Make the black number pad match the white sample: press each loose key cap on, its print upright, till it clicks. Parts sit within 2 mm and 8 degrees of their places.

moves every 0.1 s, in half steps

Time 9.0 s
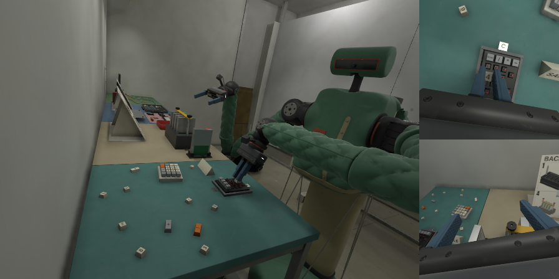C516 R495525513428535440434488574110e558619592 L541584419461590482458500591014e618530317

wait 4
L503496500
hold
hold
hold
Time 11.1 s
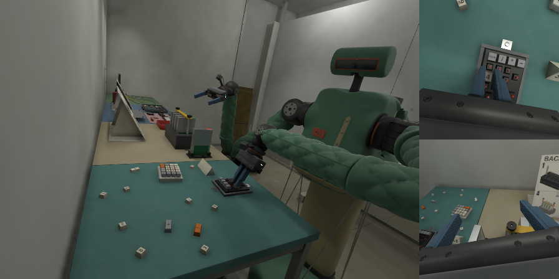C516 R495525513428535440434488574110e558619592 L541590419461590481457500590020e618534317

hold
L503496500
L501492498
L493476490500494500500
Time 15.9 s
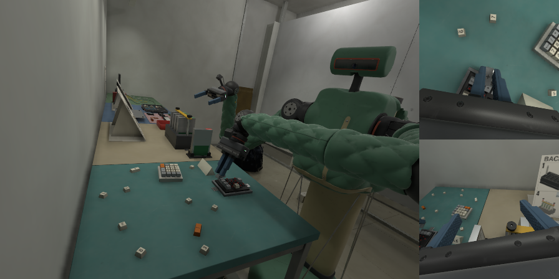C516 R495525513428535440434488574110e558619592 L525580419466590473439501579014e608522324

L553512583500544500500e483508513
L541518562502532501500e487514511
L524520538503520500500e492516507
L513512517e495514504
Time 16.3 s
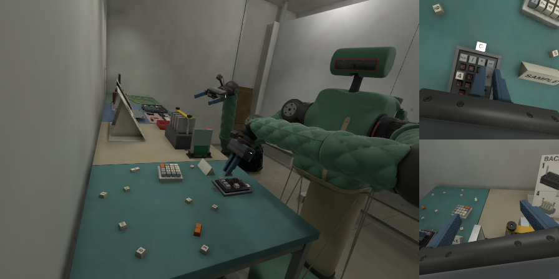C516 R495525513428535440434488574110e558619592 L532584431461590482457500590014e605523326

Re505502496 Le498510503
hold
hold
hold
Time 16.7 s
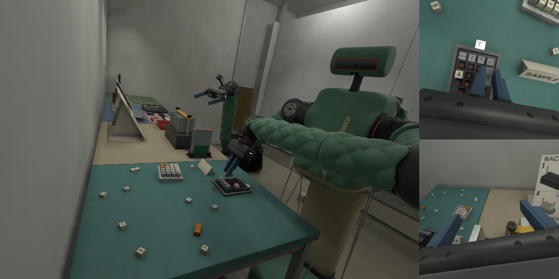C516 R496525513428535440434488574110e559619592 L533585431461590482457500590014e605524327

hold
L502506501
L502516501500502500500
L503518500
L502514497
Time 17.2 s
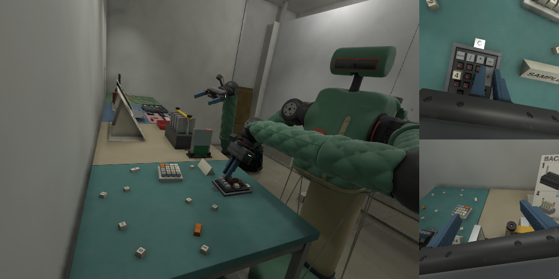C516 R495525513428535440434488574110e558619592 L533588431461590482458500591014e605526327

L503510500
L503508500
L503508500
L501512498
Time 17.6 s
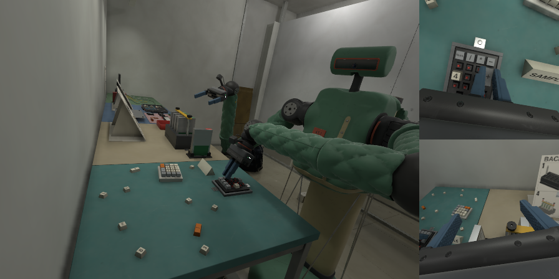C516 R496525513428535440434488574110e559619592 L533589431461590482458500591014e605527327

L501512498
hold
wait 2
L500502500
L500498500500500500510
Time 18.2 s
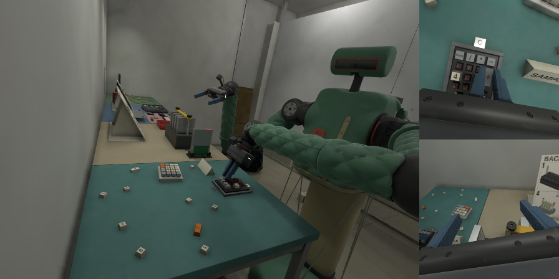C516 R495525513428535440434488574110e559619592 L533590431461590482458500591015e605527327

L503496500500500500506
hold
L503496500
L500492500
